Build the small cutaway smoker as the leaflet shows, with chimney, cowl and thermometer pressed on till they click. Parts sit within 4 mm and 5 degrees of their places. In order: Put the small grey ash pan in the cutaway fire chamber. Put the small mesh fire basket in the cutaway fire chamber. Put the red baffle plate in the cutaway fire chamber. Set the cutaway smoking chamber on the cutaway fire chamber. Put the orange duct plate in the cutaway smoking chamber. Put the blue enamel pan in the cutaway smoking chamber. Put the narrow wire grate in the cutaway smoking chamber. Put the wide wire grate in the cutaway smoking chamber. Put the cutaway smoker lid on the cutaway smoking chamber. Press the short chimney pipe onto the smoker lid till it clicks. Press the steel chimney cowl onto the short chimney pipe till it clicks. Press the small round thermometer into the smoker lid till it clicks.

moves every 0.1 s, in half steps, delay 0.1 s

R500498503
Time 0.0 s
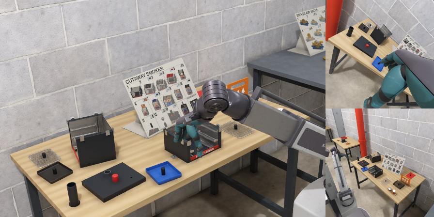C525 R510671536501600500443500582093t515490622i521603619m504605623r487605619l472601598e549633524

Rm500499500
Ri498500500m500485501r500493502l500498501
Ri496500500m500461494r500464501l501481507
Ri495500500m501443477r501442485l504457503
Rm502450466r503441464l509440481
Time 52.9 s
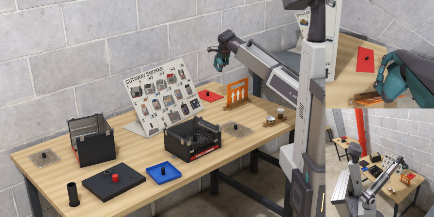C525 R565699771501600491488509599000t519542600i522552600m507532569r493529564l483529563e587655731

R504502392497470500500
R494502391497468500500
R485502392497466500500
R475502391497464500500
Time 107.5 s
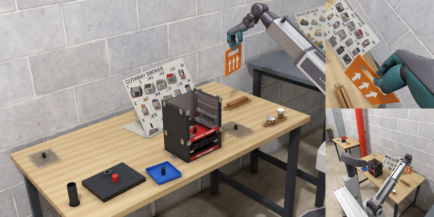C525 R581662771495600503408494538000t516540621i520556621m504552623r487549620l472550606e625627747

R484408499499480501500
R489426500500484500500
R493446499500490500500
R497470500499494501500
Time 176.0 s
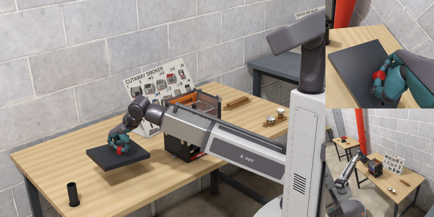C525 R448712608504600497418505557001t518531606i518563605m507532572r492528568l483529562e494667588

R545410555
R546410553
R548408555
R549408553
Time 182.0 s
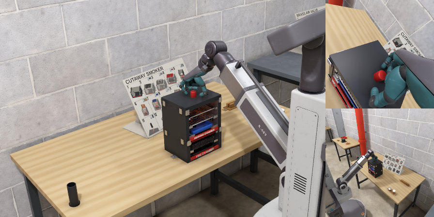C525 R523680658507600497414507551033t515512611i515583611m506536586r491530576l482531568e557641631

R493452502
R477432501l500501502
R450436495500498500500
R419464491501498499500
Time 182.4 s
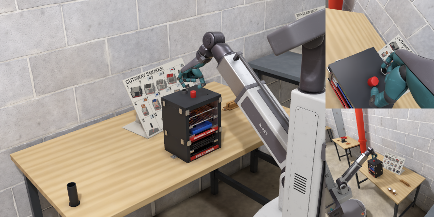C525 R520669658507600497414508551033t515512611i515584612m506536587r491531578l482532570e554633632

R396488486501496499500
R389498479503496500500
R391500474
R392502469501498501500
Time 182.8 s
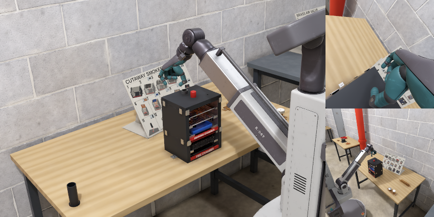C525 R499667654508600498413508549033t515512611i515584612m506536587r491531578l482532570e537628630

R395500466501496501500
R398500461503496500500
R399502456
R402502453501498501500
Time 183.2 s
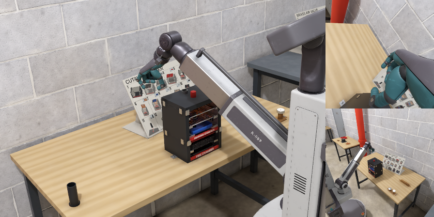C525 R477667647509600500412508547033t515512611i515584612m506536587r491531578l482532570e517627624

R406504449501496501500
R407512445501496501500
R410520442501498501500
R414528440501498501500
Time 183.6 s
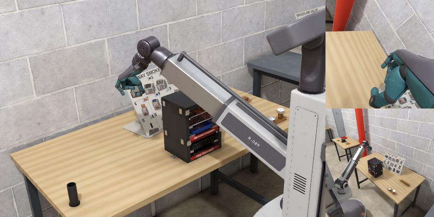C525 R457669635509600502411508545033t515512611i515584612m506536587r491531578l482532570e499628615

R421538438501498501500
R424546438501496501500
R429552438
R432558438501498501500
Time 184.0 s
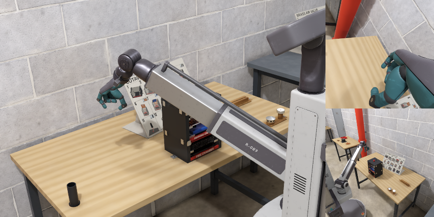C525 R440677622509599503410507544033t515512611i515584612m506536587r491531578l482532570e484634604

R438562438503498500500
R439562436
R439562433500498500500
R442562430500498500500
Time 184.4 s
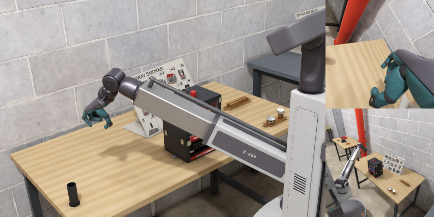C525 R426690608510599505410507543033t515512611i515584612m506536587r491531578l482532570e472645592

R445562430501498501500
R446562429501498501500
R449562426
R451562426500496500500
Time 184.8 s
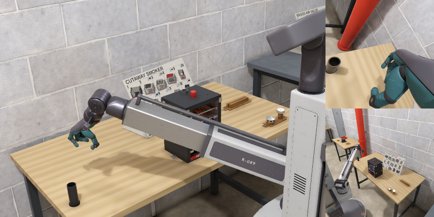C525 R414703593510599506409507542033t515512611i515584612m506536587r491531578l482532570e461656578

R454562426
R457560425500498500500
R463552434
R472540447501498501500
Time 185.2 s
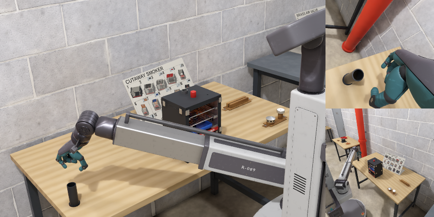C525 R405716577511599507409507540033t515512611i515584612m506536587r491531578l482532570e452667565

R483524468
R492510488
R499502499
hold
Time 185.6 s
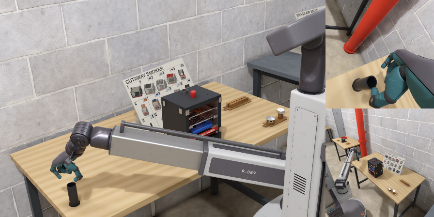C525 R402721571510599508408506540033t515512611i515584612m506536587r491531578l482532570e448673558

hold
hold
hold
R501498501
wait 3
R510510501499500499500t501503496i501497495
R520524499t501505495i501495493
R518534498t501505496
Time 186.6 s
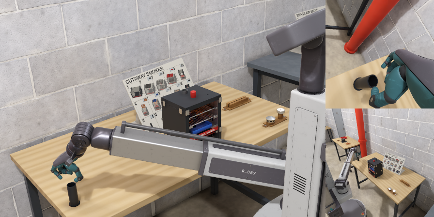C525 R403722571510599507408507540030t515514609i516581609m506536587r491531578l482532570e449673558

R511536500t501504498i500495498
R504534501t501504498i500496499
R501530501t501504498i501495500
R500516503t501504499i501495500
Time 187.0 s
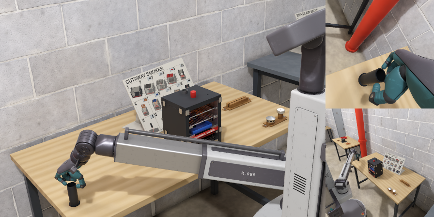C525 R405730570510599507409507540021t516520605i516576605m506536587r491531578l482532570e452680557

R500504503t501505499i501495500
Ri500495500
Rt500503500i500495500
Rt500499500i500499500
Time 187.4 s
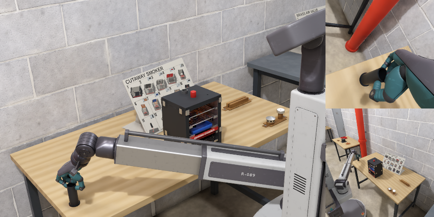C525 R405731570510599507408507540014t517525604i517571606m506536586r491531578l482532570e452681557

Rt500508497i501491495m500500498r500500497l501500499
Rt501517493i503482490m501498496r500499496l502499497
Rt503523490i505477486m501498496r500499496l502499496
Ri505479487m500498496r500499496l502499496
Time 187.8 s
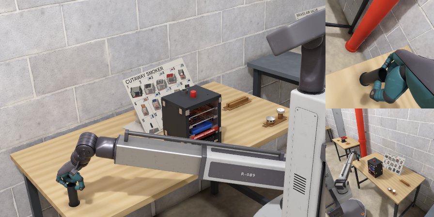C525 R405731570511599507409507540011t517525604i518568604m507535584r492531576l482531568e452682557

Rt503525488i505478487m500498496r500499496l502499496
Rm500499496r500499496l501499496
Rm500499496r500499496l501499496
Rm500499496r500499496l501500497
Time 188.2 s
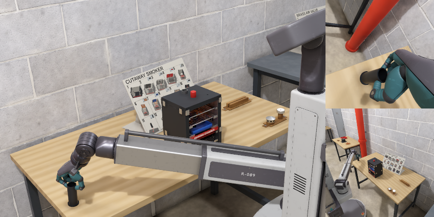C525 R405731570511599507409507540010t517526605i518567604m507533579r492529572l484530563e452681557

Rm500499496r500499496
Rm500499496r500499496l500501498
hold
Rm499498505r500500496
Rm499498505
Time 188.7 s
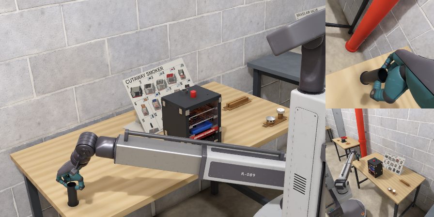C525 R405731570511599507409507540009t517526605i518567604m507531573r492528567l483530559e452681557

Rm499498505
Rm500499505
hold
Ri504479488m500500503
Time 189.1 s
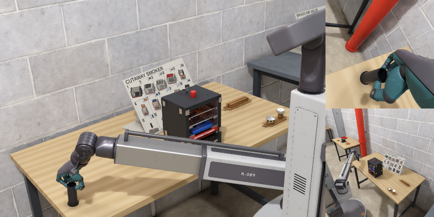C525 R405731570511599507409507540008t517526605i518567604m506529580r492528566l483530558e452681557

hold
hold
hold
hold
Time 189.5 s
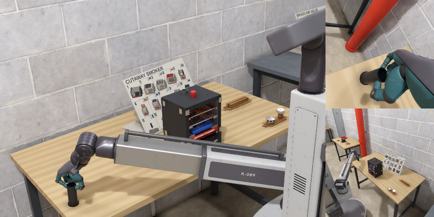C525 R405731570511599507409507540007t516526605i520568604m506529583r492528566l483530558e452681557

R501484501
R503464503
R510436509499498501500
R518416519499496501500
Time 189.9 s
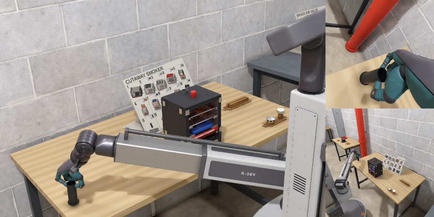C525 R405728570511599507409507540007t516526605i520568604m506529583r492528566l483530558e452678557

R530402527501492501500
R538398535501490501500
R545400536501490501500
R545400536500490503500
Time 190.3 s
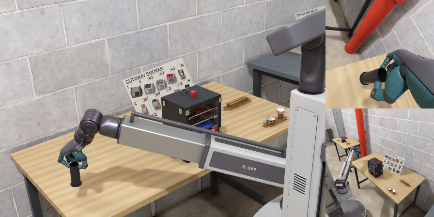C525 R411709575509599508407506535007t516526605i520568604m506529583r492528566l483530558e458662562

R547400535500488503500
R548400533500488500500
R548400533501490501500
R548400530501490501500
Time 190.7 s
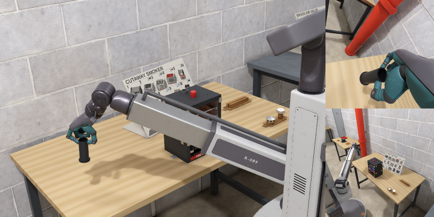C525 R420688582507599509404504527007t516526605i520568604m506529583r492528566l483530558e468645570

R551398530500488503500
R551398527499488501500
R549404526500490500500
R546412523501490501500
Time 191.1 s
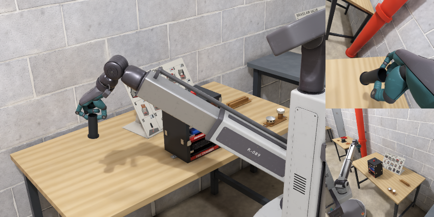C525 R430667588504599510402502519007t516526605i520568604m506529583r492528566l483530558e478627576

R538428518501492501500
R528448514500494500500
R513472509
hold
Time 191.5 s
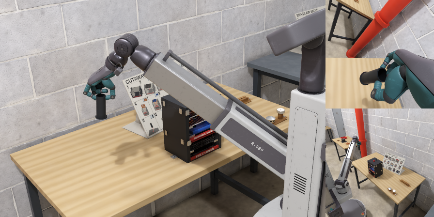C525 R438651591502599511401501513007t516526605i520568604m506529583r492528566l483530558e485614580

hold
hold
hold
B500499500
B500493496
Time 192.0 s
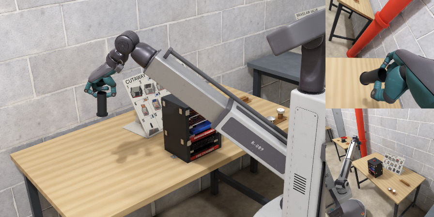C525 R438650591503599511401501513007t516526605i520568604m506529583r492528566l483530558e485613580

B501482490
R506498505499500501500 B501469482
B501457475
B500447469
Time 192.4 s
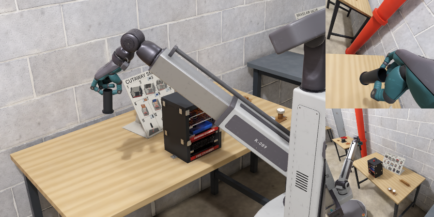C525 R445650600503599511401501516007t516526605i520568604m506529583r492528566l483530558e492613589

R500498503 B500440465
B501436462
B501434461
B501435462
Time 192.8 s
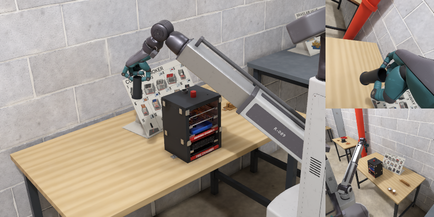C525 R472650631504599510403501525007t516526605i520568604m506529583r492528566l483530558e517613615

B500440465
B500446469
B501457475
B501468481
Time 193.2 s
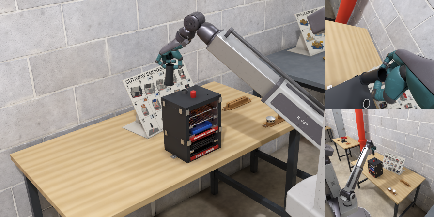C525 R503650661504599510406501535007t516526605i520568604m506529583r492528566l483530558e546613639

B501481489
hold
hold
hold
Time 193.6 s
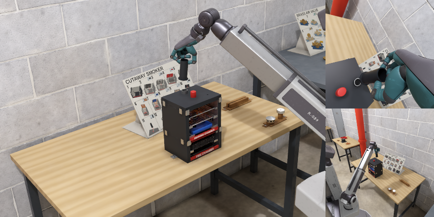C525 R515650671505599509408501539007t516526605i520568604m506529583r492528566l483530558e557613648

hold
hold
R504518504498500496500
R503540503495500490500
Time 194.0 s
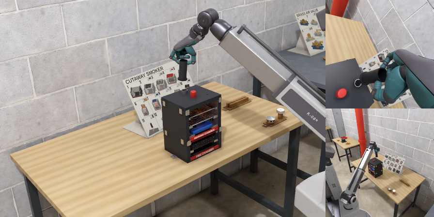C525 R514650670505599510408501539007t516526605i520568604m506529583r492528566l483530558e557613648

R503552503495500487500
R504546504497500489500
R504528504498500493500
hold
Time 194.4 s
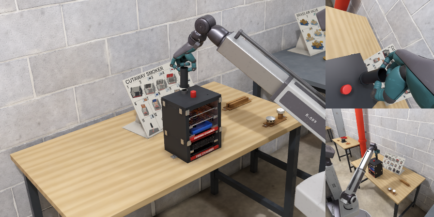C525 R515659670512599507408509538007t516526605i520568604m506529583r492528566l483530558e554620649

hold
hold
R500500503
R499504501
R499508501
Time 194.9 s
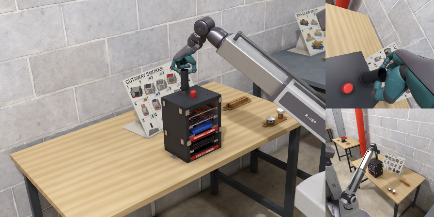C525 R515661671514599507408510538007t516526605i520568604m506529583r492528566l483530558e554621649

R501508501
R503510503
R500510503
R500510503
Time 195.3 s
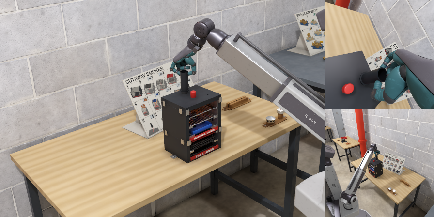C525 R515663670514599507408510538007t516526605i520568604m506529583r492528566l483530558e554622649

R501510501
R503512503
R500510503
hold
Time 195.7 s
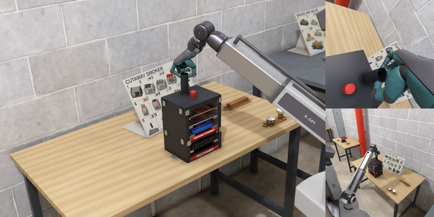C525 R515665670514599507408510538007t516526605i520568604m506529583r492528566l483530558e554625649

hold
hold
R503504503
R503508503
R503514503
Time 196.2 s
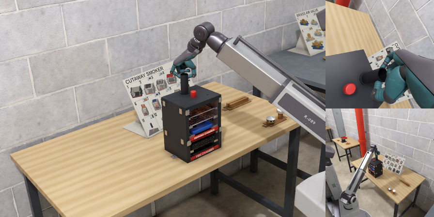C525 R515666670513599507408510538007t515526605i520568604m506529583r492528566l483530558e554625649

R500520503
R500522503i501486494
R500526503
R502528504m500499503
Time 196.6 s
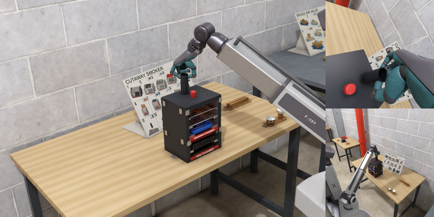C525 R515666670513599507408509538007t515526604i521568604m506529582r492528566l483530558e554626649

hold
R501528501m499498504
Ri500490496
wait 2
R500506503499500499500t502502499i496499500m501507503r499503511l499502512
R501510501t502506498i497495498m501506501r499502509l499501510
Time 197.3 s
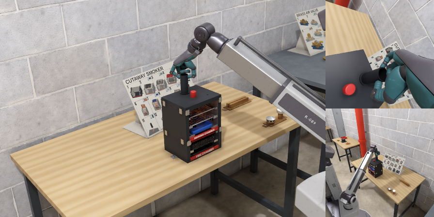C525 R515666671512599508408509538007t515526604i521569604m505529584r492528566l483530558e554626649

R503506500499500499500t503510496i499491496m501504499r500501501l500501504
R504498501i501489496m501500497r500499496l502500496
Rt502510497m501499496
Rm500499496r500499496l501500496
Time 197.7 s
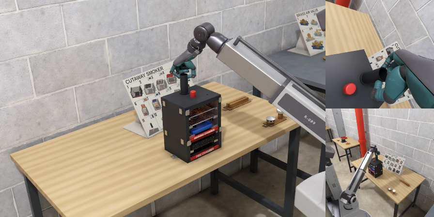C525 R514666671513599507408510538010t516527604i518569604m506533582r492530572l483531564e554626649

R504498501m500499496r500499496l501500496
Rm500499496r500499496
Rt502510496m500499496r500499496l500500497
R501496501
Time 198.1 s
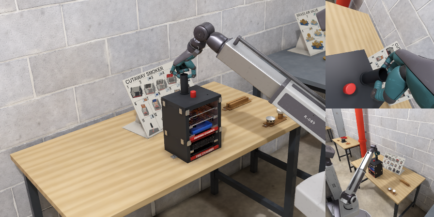C525 R515666670513599507408510538009t515527604i518569605m507532576r492529568l484531559e554625649

Rm500500497r500500497
R503496503
hold
R501496501t501510496m500501498r500501498
hold
Rt500508497i501492497
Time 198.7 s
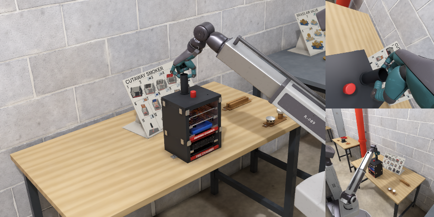C525 R515666670513599507408510538009t515527604i518569605m507532571r492529565l483531557e554625649

Rt500503499i500497499m500500501r500499500
Rt501500500i500501500r500499501
Rt501499500m500499501
hold
Rt500499499i500500499
Rt500497500i500503500
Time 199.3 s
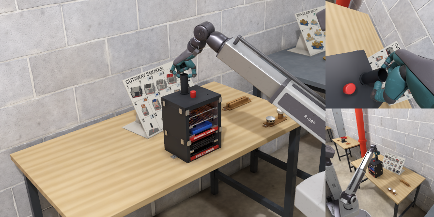C525 R515666670513599507408510538011t515525605i518571605m507531572r492528566l483531557e554625649

Rt499493501i499507499m500501505r500500503l500500503
Rt499490503i498510503m500502509r499501505l500500505
Rt500491503i498507504m500502509r499501505l499501509
Rt500495502m500503508r499503506l499501506
